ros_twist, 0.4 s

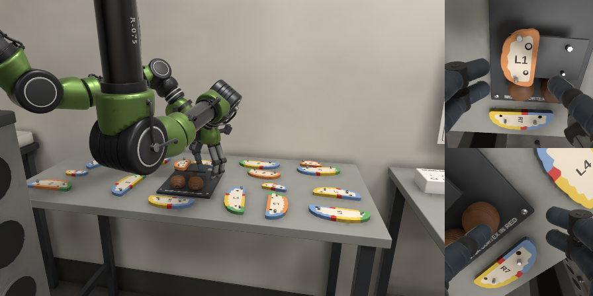R 443 -260 83, 0 0 -100, -61 -79 0, 49, tips 0 -34 145, 12 33 146, -12 32 146. L 531 -150 127, 0 1 -100, -3 -100 -1, 53, tips 0 36 145, 12 -34 146, -12 -34 147. Base. Camera -421 -482 452, 93 19 -32, 20 -98 0

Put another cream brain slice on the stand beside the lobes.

right_twist: {linear: {x: 0.001, y: 0.004, z: 0.000}, angular: {x: 0.01, y: 0.01, z: 0.00}}
right_gripper: {position: 0.049}
right_thumb: {thumb_x: 0.000, thumb_y: 0.000, thumb_z: 0.000}
right_index: {index_x: 0.000, index_y: 0.000, index_z: 0.000}
right_middle: {middle_x: 0.000, middle_y: 0.000, middle_z: 0.000}
left_twist: {linear: {x: 0.000, y: 0.004, z: 0.001}, angular: {x: -0.01, y: 0.00, z: 0.00}}
left_gripper: {position: 0.053}
left_thumb: {thumb_x: 0.000, thumb_y: 0.000, thumb_z: 0.000}
left_index: {index_x: 0.000, index_y: 0.000, index_z: 0.000}
left_middle: {middle_x: 0.000, middle_y: 0.000, middle_z: 0.000}
cmd_vel: {linear: {x: 0.012, y: -0.105}, angular: {z: 0.000}}
